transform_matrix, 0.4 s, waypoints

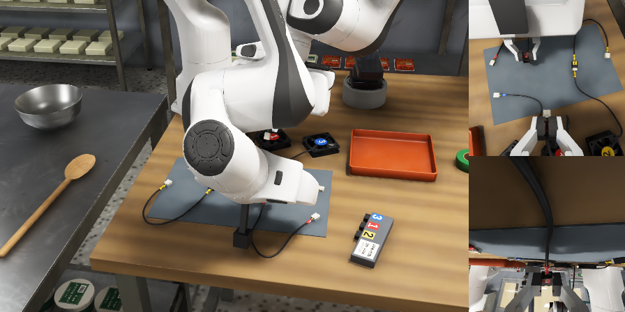R 414 -212 39, -64 22 -74, -28 -96 -4, 12. L 289 -211 100, 50 -20 -84, -36 -93 0, 4. Camera 1152 -169 614, -82 -11 -56, -10 99 -4
right matrix: 0.719 -0.275 -0.638 0.414 -0.175 -0.960 0.217 -0.212 -0.673 -0.044 -0.739 0.039; gripper: 0.012
left matrix: 0.787 -0.357 0.503 0.289 -0.299 -0.934 -0.196 -0.211 0.539 0.004 -0.842 0.100; gripper: 0.004

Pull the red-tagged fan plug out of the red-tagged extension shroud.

right matrix: 0.947 -0.096 -0.305 0.463 -0.084 -0.995 0.053 -0.186 -0.309 -0.025 -0.951 0.031; gripper: 0.000
left matrix: 0.837 -0.278 0.471 0.249 -0.243 -0.961 -0.135 -0.204 0.490 -0.002 -0.872 0.105; gripper: 0.000
